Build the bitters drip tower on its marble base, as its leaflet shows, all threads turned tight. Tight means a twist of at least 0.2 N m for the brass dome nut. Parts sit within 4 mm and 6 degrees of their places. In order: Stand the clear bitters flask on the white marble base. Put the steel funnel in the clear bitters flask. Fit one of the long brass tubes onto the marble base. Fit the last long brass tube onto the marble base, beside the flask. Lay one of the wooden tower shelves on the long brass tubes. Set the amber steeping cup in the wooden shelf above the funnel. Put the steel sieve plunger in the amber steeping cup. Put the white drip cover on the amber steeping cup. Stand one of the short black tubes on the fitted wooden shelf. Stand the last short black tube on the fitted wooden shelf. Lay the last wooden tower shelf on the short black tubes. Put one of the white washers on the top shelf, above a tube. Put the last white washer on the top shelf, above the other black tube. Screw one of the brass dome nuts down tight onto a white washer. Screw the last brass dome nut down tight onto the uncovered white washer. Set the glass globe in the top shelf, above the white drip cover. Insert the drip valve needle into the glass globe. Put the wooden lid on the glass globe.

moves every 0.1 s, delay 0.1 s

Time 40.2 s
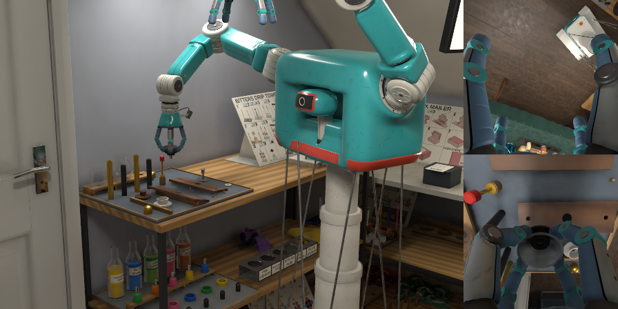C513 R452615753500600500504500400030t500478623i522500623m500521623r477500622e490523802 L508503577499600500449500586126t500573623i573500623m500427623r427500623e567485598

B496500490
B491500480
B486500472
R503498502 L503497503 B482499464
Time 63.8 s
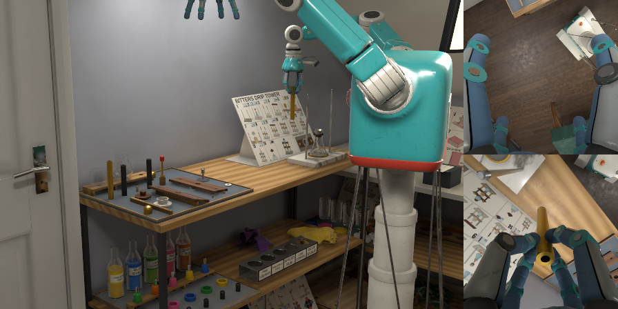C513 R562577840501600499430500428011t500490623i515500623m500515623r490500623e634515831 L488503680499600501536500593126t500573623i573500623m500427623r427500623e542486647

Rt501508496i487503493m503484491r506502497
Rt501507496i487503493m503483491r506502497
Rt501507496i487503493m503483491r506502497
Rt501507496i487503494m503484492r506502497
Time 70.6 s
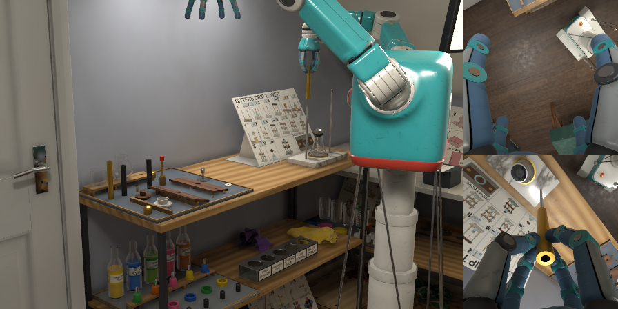C513 R579560855500600499433500426011t500490623i516500623m500515623r490500623e647515832 L489502679499600501535500594126t500573623i573500623m500427623r427500623e543486647

R499500499t501507496i487504494m503483491r506502497
R501500498t501507496i487504494m503484491r506502497
Rt501507496i487504494m503484491r506502497
R502499499t501507496i487504494m503484491r506502497
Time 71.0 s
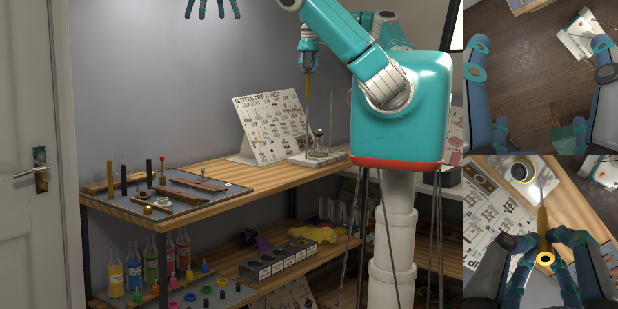C513 R579560855501600499433500426011t500490623i516500623m500515623r490500623e646515832 L489502679499600501535500594126t500573623i573500623m500427623r427500623e543486647

Rt501507496i487504494m503484492r506502497
Rt501507496i487504494m503484492r506502497
Rt501507496i487504494m503484492r506502497
R501501500t500508496i489500494m500487494r511500493
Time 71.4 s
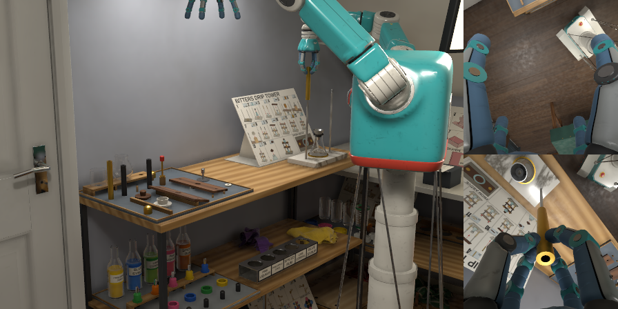C513 R579560855500600499433500426011t500490623i516500623m500515623r490500623e646515832 L489502679499600501535500594126t500573623i573500623m500427623r427500623e543486647

R501504500
R501510500
R501517500
R501522500502500500500
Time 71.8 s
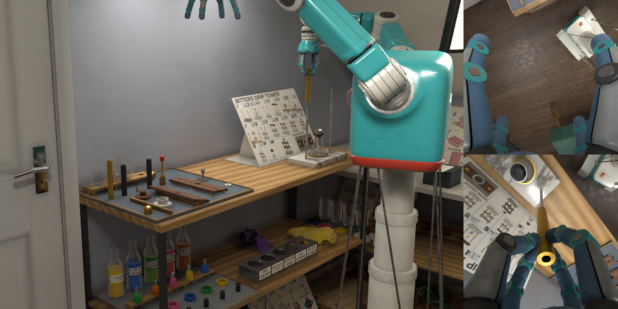C513 R579563855501600499433500426011t500491622i516500623m500515623r491500622e647516832 L489502679499600501535500594126t500573623i573500623m500427623r427500623e543486647

R501523500506500501500
R501523499509500501500
R501523498512500501500
R501523498515500501500
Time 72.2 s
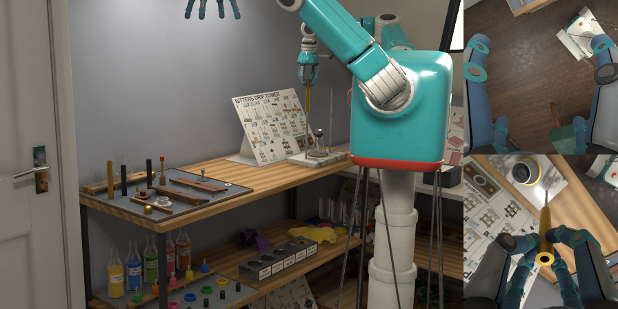C513 R579573855500600507433505426011t500491622i516500622m500515623r491500622e649518833 L489502679499600501535500594126t500573623i573500623m500427623r427500623e543486647

R501523498516500501500
R501523498517500502500
R501523498518500502500
R501524498518500501500
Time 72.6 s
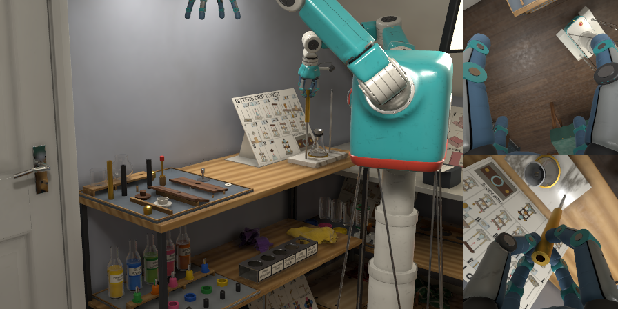C513 R579584855499595530433521429011t500491623i516500622m500515623r491500622e650520833 L489502679499600501535500594126t500573623i573500623m500427623r427500623e543486647

R500524498517500501500
R500524498516500502500
R500524498516500502500
R500524498513500501500
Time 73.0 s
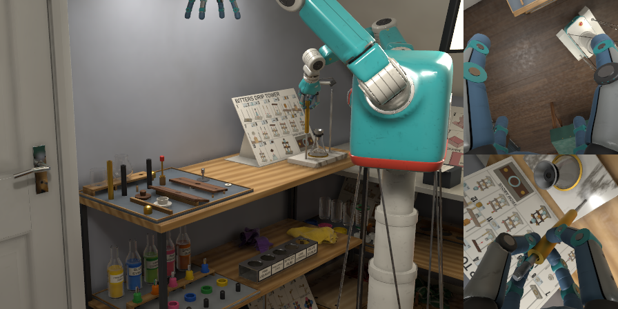C513 R579595855498585553432538436011t500490623i517500622m500515623r491500622e647522834 L489502679499600501535500594126t500573623i573500623m500427623r427500623e543486647

R500524498510500501500
R500523499507500501500t500510495i485500494m500484493r513500493
R500523499t500511494i483500493m500483492r514500492
R500523500t500512493i481500491m500481490r516500490
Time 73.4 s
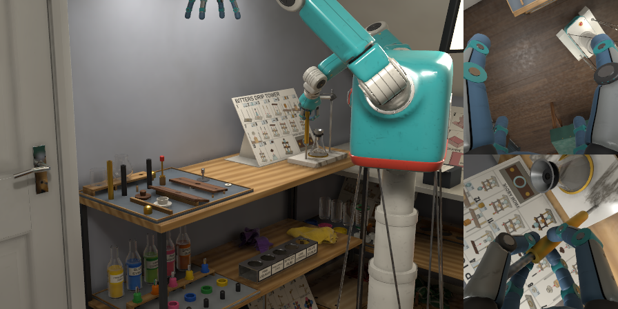C513 R579606855497576565432546443013t500489624i518500623m500516623r490500623e640526835 L489502679499600501535500594126t500573623i573500623m500427623r427500623e543486647

R500523500t500511494i483500493m500484492r514500492
R501522500t500512493i482500492m500482491r515500491
R501521500500500500500t500510494i483500493m500484492r513500492
R501517500t500509495i485500494m500485493r512500493
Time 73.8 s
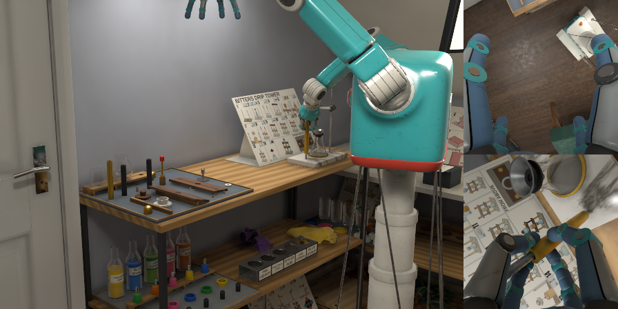C513 R579616855497576565432546443013t500489623i519500623m500516623r490500623e637532837 L489502679499600501535500594126t500573623i573500623m500427623r427500623e543486647

R500511500i486500494m500486493r511500493
R500506500
Ri485500494m500485493r512500493
Rt500510494i483500493m500484492r513500492
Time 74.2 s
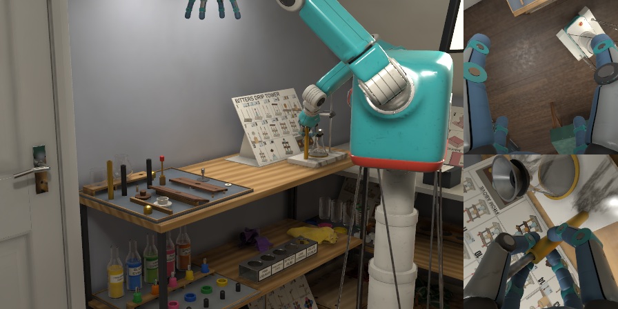C513 R579621855497576565432546443013t500490623i519500623m500516623r490500623e637538837 L489502679499600501535499594126t500573623i573500623m500427623r427500623e543486647

Rt500511493i482500492m500482491r515500491
R500499500500500500500t500512493i481500491r516500490
hold
hold
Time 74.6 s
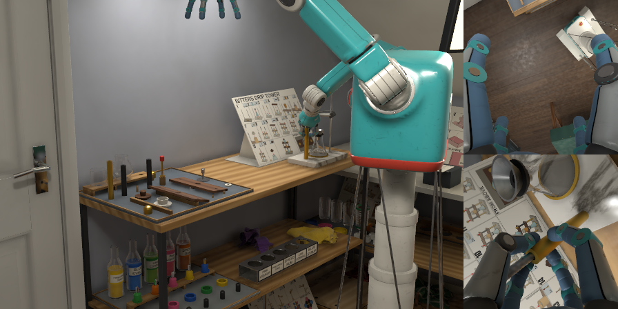C513 R579621855497577564432545443012t500490623i519500623m500516623r491500623e637538837 L489502679499600501535500594126t500573623i573500623m500427623r427500623e543486647

hold
hold
R500499500500500500500
hold
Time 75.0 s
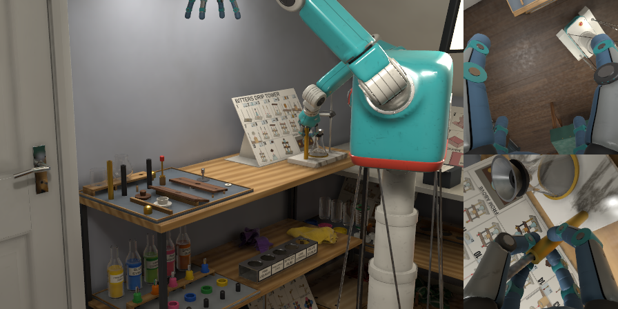C513 R579621855497577564432545442012t500490623i519500623m500516623r491500623e637538837 L489502679499600501535500594126t500573623i573500623m500427623r427500623e543486647

hold
hold
Rt500508496i487500495m500487494r510500494
Rt500502499i497500499m500497499r502500499
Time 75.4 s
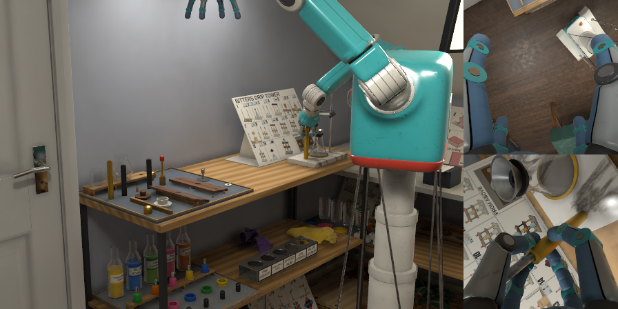C513 R579621855497577563432545442012t500490623i519500623m500516623r491500623e637538837 L489502679499600501535500594126t500573623i573500623m500427623r427500623e543486647

Rt500499500i501500500m500501500r499500500
Rt500498500i503500500m500503500r498500500
Rt500497500i504500500m500504500r497500500
Rt500493500i505500500m500506500r493500500
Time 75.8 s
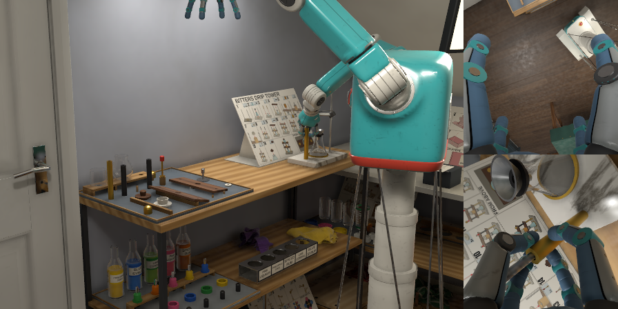C513 R579621855497577564432545442016t500488624i520500623m500517623r489500623e637538837 L489502679499600501535500594126t500573623i573500623m500427623r427500623e543486647

Rt500484500i514500500m500512500r484500500
Rt500487500i510500500m500509500
Ri505500500m500505500
Ri498500500
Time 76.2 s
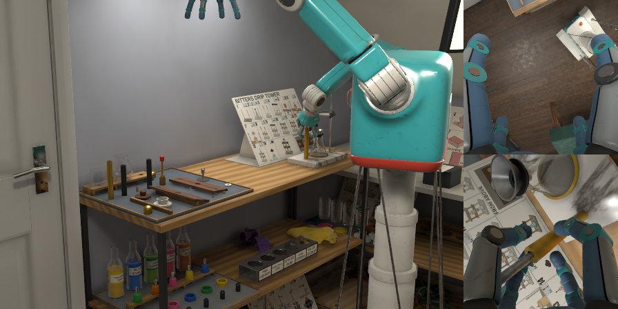C513 R579621855497577564432545442038t500475624i531500623m500526623r478500623e637538837 L489502679499600501535500594126t500573623i573500623m500427623r427500623e543486647

R501498498i496500500
R502497493e504506501
R502493488501500500500e507509502
R503487481500500500500e506506501
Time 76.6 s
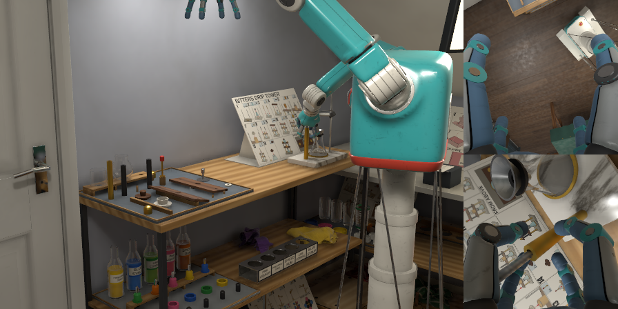C513 R579621854497577564432545442041t500473624i529500623m500528623r473500623e638539838 L489502679499600501535500594126t500573623i573500623m500427623r427500623e543486647

R500482477497500500500e503500500
R496482478494500499500
R491483482491500499500t500502500i499500500m500499500r501500500
R486486487490500500500t500506498i493500498m500493498r506500498
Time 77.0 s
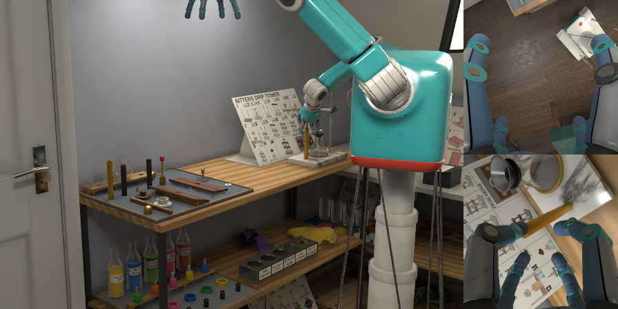C513 R578615845497579561432543441042t500473624i528500623m500528623r473500623e639539838 L489502679499600501535500594126t500573623i573500623m500427623r427500623e543486647

R481488491490500500500t500501500i499500500m500499500r501500500
R476491495489500499500t500505498i493500498m500493498r506500498
R470492499488500499500t500499501i501500501m500501501r499500501
R465493502486500499500
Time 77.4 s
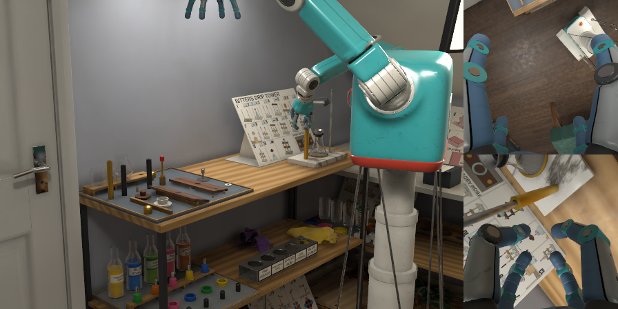C513 R570610840498588548432534435035t500476623i524500623m500524622r476500622e635538837 L489502679499600501535500594126t500573623i573500623m500427623r427500623e543486647

R464494503486500500500t500498501i502500501r498500501
R474495502490500500500
R485496501494500500500
R494497500
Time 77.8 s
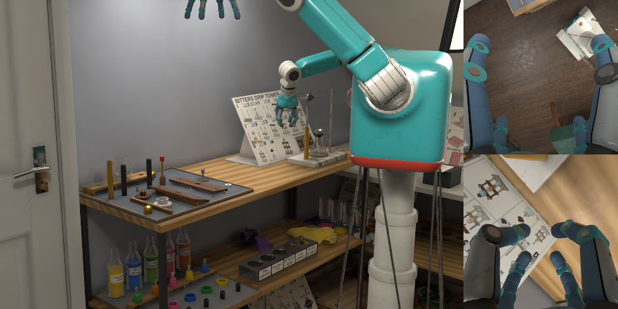C513 R556608841499595531432522430036t500475623i525500623m500525623r475500623e626540836 L489503679499600501535500594126t500573623i573500623m500427623r427500623e543486647

hold
hold
R501499500
B501500503
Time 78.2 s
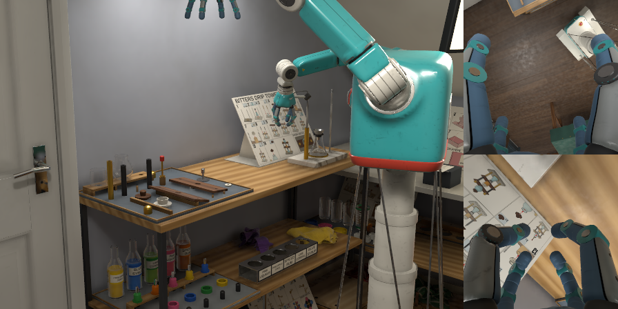C513 R554608841498596528432520429036t500475623i525500623m500525623r475500623e625540836 L489502679499600501535500594126t500573623i573500623m500427623r427500623e543486647

B503500510
B506500522
R500499499 B509501534
L500499498 B511502544
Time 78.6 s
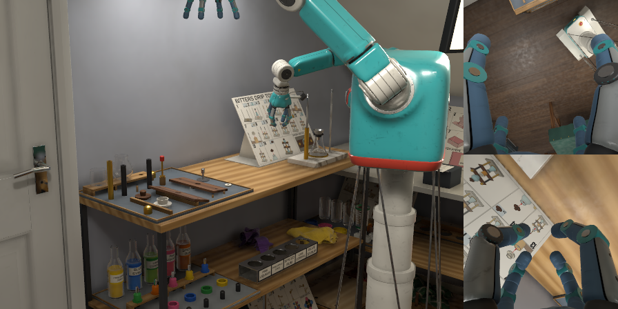C513 R548608840497596528435520427036t500475623i525500623m500525623r475500623e620540836 L488502676499600501532500595126t500573623i573500623m500427623r427500623e542486646

R499499499 L500499498 B514503551
R498499499 B517505557
R499499499500499500500 B519506563
L499499499 B521509564
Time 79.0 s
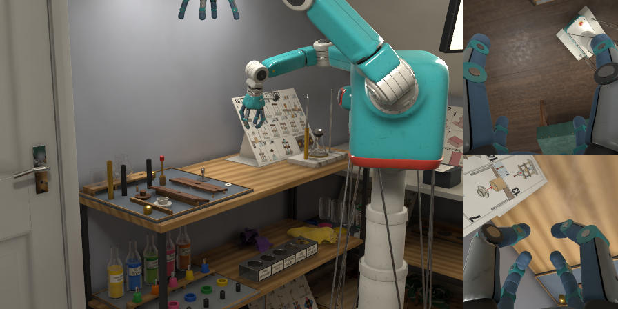C513 R518608828492596527448520417036t500475623i525500623m500525623r475500623e593540837 L487502656499600500515500599126t500573623i573500623m500427623r427500623e545486636

R500498499500500500500 B522511562
B523513557
R500499501 L501499501 B524515557
B525517557
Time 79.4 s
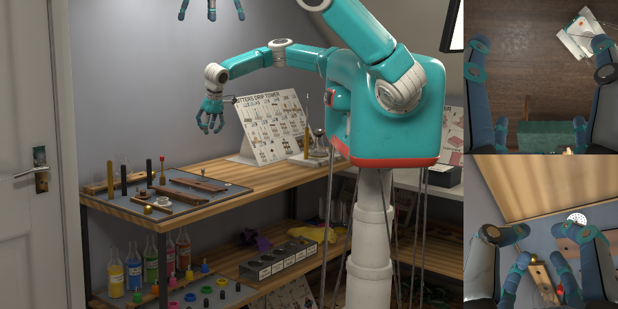C513 R478608802486596525470520407036t500475623i525500623m500525623r475500623e550540829 L491502627499600500491500600126t500573623i573500623m500427623r427500623e552486622

B525520558
R500499499 B524522558
B523524555
B522527549
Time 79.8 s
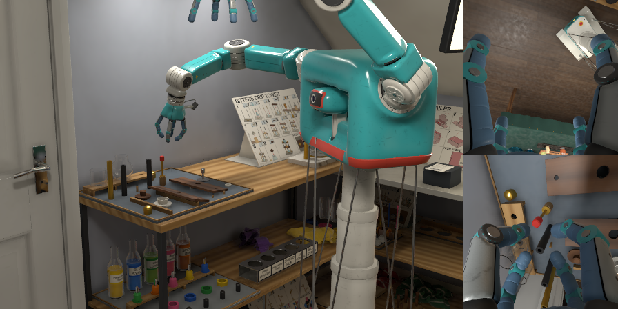C513 R446608768481596521493520402036t500475623i525500623m500525623r475500623e509540811 L499502601499600500468500595126t500573623i573500623m500427623r427500623e560486611

B520529543
B518531539
B515533532
B513535523
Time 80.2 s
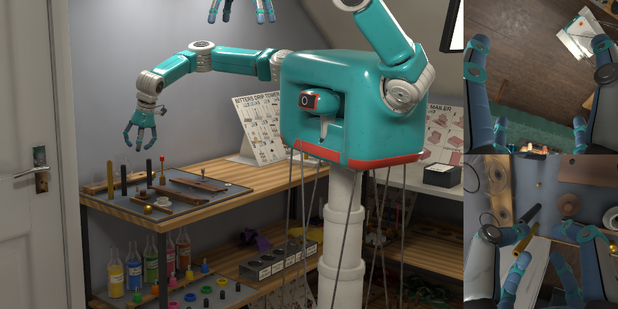C513 R425608736477596517512520403036t500475623i525500623m500525623r475500623e477540789 L509502582499600500450500587126t500573623i573500623m500427623r427500623e567486603

B510537514
R501499502 B506538506
L501498502 B503539497
B500540487
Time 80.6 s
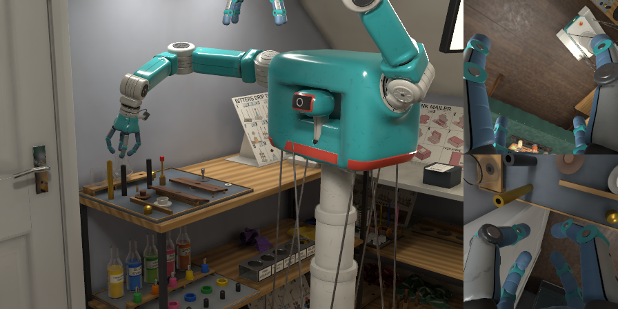C513 R416608717476596514522520404036t500475623i525500623m500525623r475500623e461540774 L514503572499600500442500581126t500573623i573500623m500427623r427500623e572486599

hold
R501498503 L501498503
hold
hold
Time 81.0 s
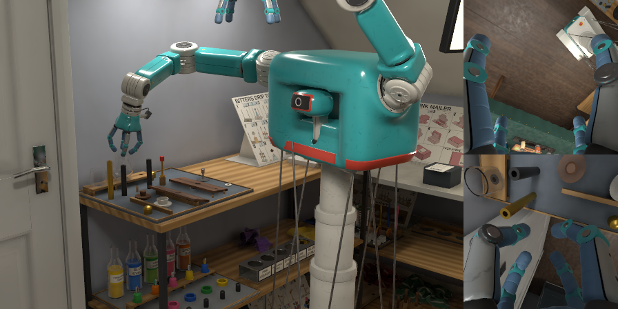C513 R417608723476596515518520404036t500475623i525500623m500525623r475500623e463540777 L510502575499600500445500583126t500573623i573500623m500427623r427500623e569486599

hold
R500499500
hold
hold
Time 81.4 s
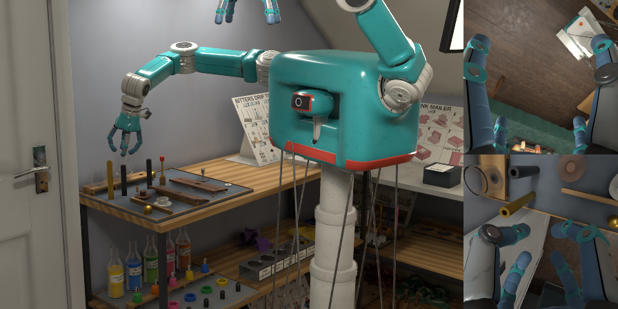C513 R417608722476596515518520404036t500475623i525500623m500525623r475500623e463540777 L510502575499600500445500583126t500573623i573500623m500427623r427500623e568486599

hold
R497498504499500498500 B500500500
R493498509497500496500
R484500517496500493500
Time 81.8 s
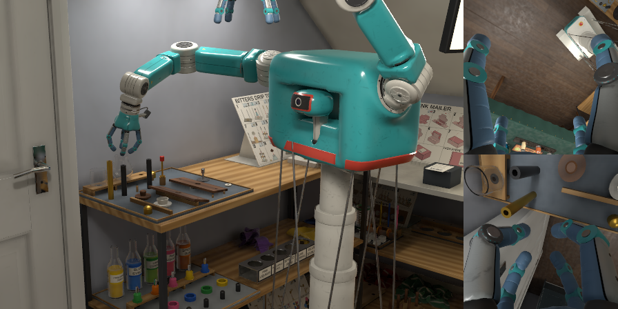C513 R416607725478596515517519403036t500475623i525500623m500525623r475500623e463540777 L509502575499600500446499584126t500573623i573500623m500427623r427500623e568486599

R479499520494499490500 L503499500
R478497523493499489500
R478499524493500489500 L503497502
R482504519494500491500 L498499501
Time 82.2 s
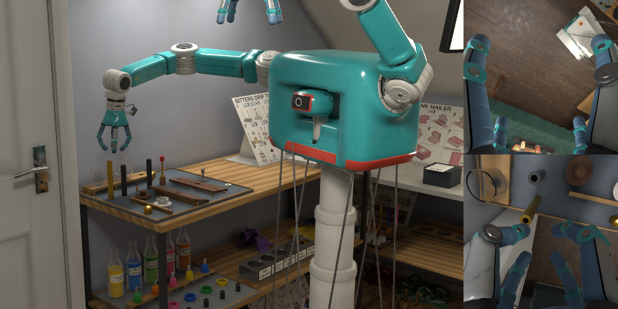C513 R407608731492600505522506403036t500475623i525500623m500525623r475500623e463541778 L512502575499600500444500583126t500573623i573500623m500427623r427500623e569485599

R489508512496500494500 L496500500
R496509506498500497500
R500508503
R502504502
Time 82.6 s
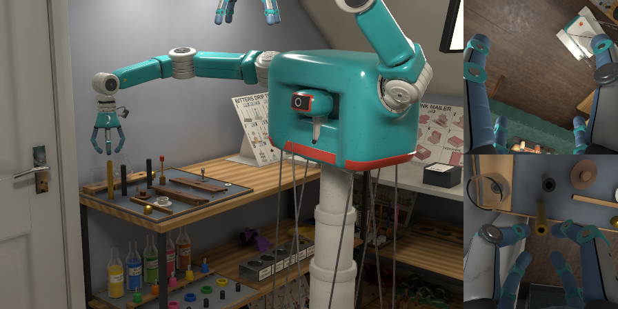C513 R403612736500600499522499402036t500475623i525500623m500525623r475500623e462545776 L510503574499600500444500583126t500573623i573500623m500427623r427500623e568486599

hold
hold
R501499500
R501500500
